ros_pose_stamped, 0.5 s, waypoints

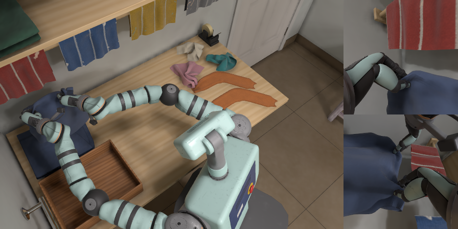R 787 18 1093, 74 -42 -53, 66 64 41, 3, tips 13 34 103, 18 49 107, 4 50 106. L 862 150 1092, 74 -42 -53, -67 -57 -48, 4, tips 12 -20 104, 17 -35 103, 4 -37 105. Base. Camera 45 431 2052, 28 -49 -83, -86 -51 2
right_pose: {position: {x: 0.7869, y: 0.0180, z: 1.0935}, orientation: {x: 0.427, y: 0.762, z: -0.005, w: 0.486}}
right_gripper: {position: 0.0026}
right_thumb: {thumb_x: 0.0131, thumb_y: 0.0342, thumb_z: 0.1033}
right_index: {index_x: 0.0181, index_y: 0.0490, index_z: 0.1065}
right_middle: {middle_x: 0.0037, middle_y: 0.0497, middle_z: 0.1055}
left_pose: {position: {x: 0.8620, y: 0.1497, z: 1.0920}, orientation: {x: -0.740, y: 0.466, z: -0.485, w: 0.022}}
left_gripper: {position: 0.0039}
left_thumb: {thumb_x: 0.0118, thumb_y: -0.0197, thumb_z: 0.1042}
left_index: {index_x: 0.0174, index_y: -0.0355, index_z: 0.1030}
left_middle: {middle_x: 0.0036, middle_y: -0.0369, middle_z: 0.1048}
base: {forward: 0.0000, left: 0.0000, turn_left: 0.000}

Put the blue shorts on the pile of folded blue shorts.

right_pose: {position: {x: 0.7859, y: 0.0178, z: 1.0958}, orientation: {x: 0.427, y: 0.762, z: -0.005, w: 0.486}}
right_gripper: {position: 0.0000}
right_thumb: {thumb_x: 0.0172, thumb_y: 0.0630, thumb_z: 0.0869}
right_index: {index_x: 0.0163, index_y: 0.0237, index_z: 0.0937}
right_middle: {middle_x: 0.0038, middle_y: 0.0382, middle_z: 0.0999}
left_pose: {position: {x: 0.8611, y: 0.1496, z: 1.0950}, orientation: {x: -0.740, y: 0.465, z: -0.486, w: 0.021}}
left_gripper: {position: 0.0000}
left_thumb: {thumb_x: 0.0169, thumb_y: -0.0557, thumb_z: 0.0891}
left_index: {index_x: 0.0138, index_y: -0.0169, index_z: 0.0912}
left_middle: {middle_x: 0.0046, middle_y: -0.0270, middle_z: 0.0985}
base: {forward: -0.0001, left: -0.0002, turn_left: 0.001}
